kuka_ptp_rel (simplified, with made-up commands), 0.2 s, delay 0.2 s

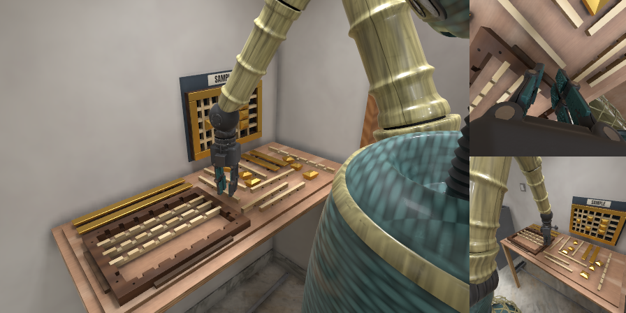R joints 158 8 -2 126 -12 -32 79, 580 -269 82, 0 1 -100, -96 -28 0, 25. Torso joints 512. Camera 96 335 533, 55 -73 -41, -81 -59 -3

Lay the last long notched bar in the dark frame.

PTP_REL {A1 1.78, A2 5.43, A3 -4.18, A4 -0.83, A5 -5.89, A6 -1.40, A7 -8.66}
